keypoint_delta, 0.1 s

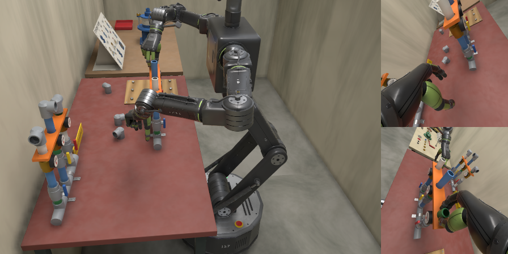R -154 633 1423, 1 100 -4, -35 -3 -94, 18, tips 15 32 123, 24 64 125, 7 65 125, -10 43 56, -22 42 51. L -166 729 1014, 1 100 1, 53 0 -85, 64, tips 15 -7 124, 24 -86 125, 7 -86 125, -10 -40 66, -21 -39 60. Base. Camera 1702, 1 57 82, 100 -2 0

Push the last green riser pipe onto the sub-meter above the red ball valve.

R500500500495499486505500514t502522492i497488496m500490496r500500500l501500500 L500500500502500496497500504t500500500i500500500m500500500r500500500l500500500 B500500500
